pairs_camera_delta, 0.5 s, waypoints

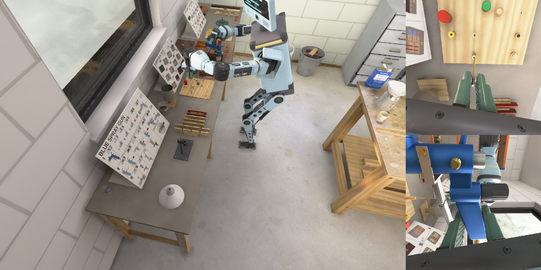R 56 -732 1795, -26 73 -63, 25 -58 -77, 28. L -97 -452 1730, -1 60 80, 91 34 -25, 10. Base. Camera 2079, 1 -61 -79

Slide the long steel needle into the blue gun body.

R: position x=+0 y=+0 z=-1 rotation rx=-0.2 ry=+0.3 rz=-0.2 grip=-28 | L: position x=+92 y=-164 z=-45 rotation rx=+0.2 ry=+5.5 rz=+7.7 grip=-10 | base forward=+0 left=+0 turn_left=+0.0
